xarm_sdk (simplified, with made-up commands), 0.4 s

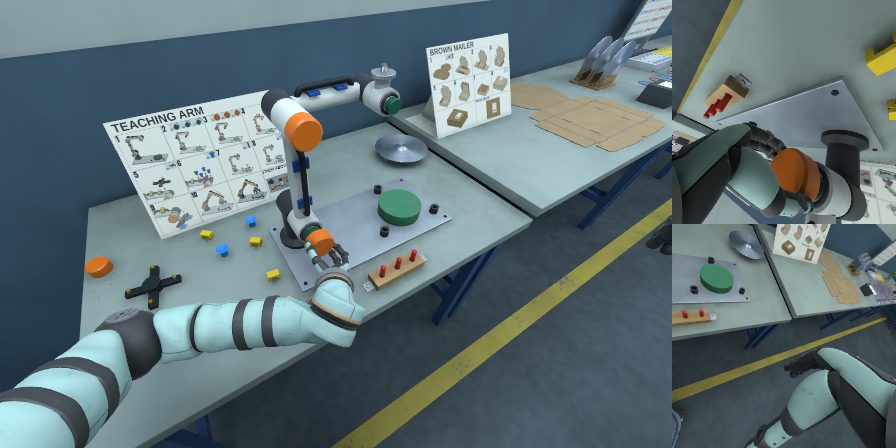R 337 -349 327, -28 19 -94, 78 -53 -34, 81, tips 13 -10 103, 18 89 104, 3 90 105. L 536 32 102, 87 50 0, -38 66 64, 52, tips 12 -7 105, 18 -71 105, 3 -72 105. Base. Head 0 36. Camera 172 -2 554, 69 0 -72, 0 -100 0
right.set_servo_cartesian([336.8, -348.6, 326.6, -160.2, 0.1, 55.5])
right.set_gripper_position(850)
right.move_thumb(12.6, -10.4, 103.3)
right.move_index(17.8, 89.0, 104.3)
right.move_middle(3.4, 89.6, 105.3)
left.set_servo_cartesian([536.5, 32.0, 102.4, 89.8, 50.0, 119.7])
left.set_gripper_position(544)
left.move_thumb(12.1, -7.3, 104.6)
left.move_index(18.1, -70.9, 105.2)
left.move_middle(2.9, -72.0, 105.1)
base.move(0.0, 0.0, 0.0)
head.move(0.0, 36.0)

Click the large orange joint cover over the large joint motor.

right.set_servo_cartesian([337.1, -348.3, 326.7, -160.3, 0.1, 55.5])
right.move_thumb(12.6, -10.3, 103.3)
left.set_servo_cartesian([540.4, 35.5, 102.3, 89.5, 49.5, 120.4])
left.set_gripper_position(389)
left.move_thumb(15.4, -45.8, 94.3)
left.move_index(17.0, -45.3, 100.2)
left.move_middle(4.2, -58.3, 103.0)
